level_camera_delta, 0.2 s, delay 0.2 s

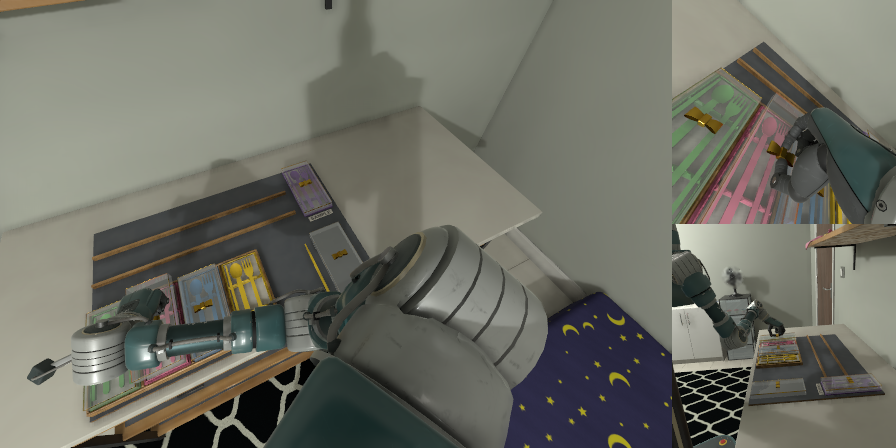R -412 637 179, -1 100 6, -44 -6 90, 6, tips 17 29 107, 19 56 108, 7 44 64, -10 42 58, -22 41 53. Base. Head -56 55. Camera 714, 0 82 57, 100 0 0

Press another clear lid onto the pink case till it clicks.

R494509498500500501496t500501498i501496498m500500500r500500500l501500500 E501500
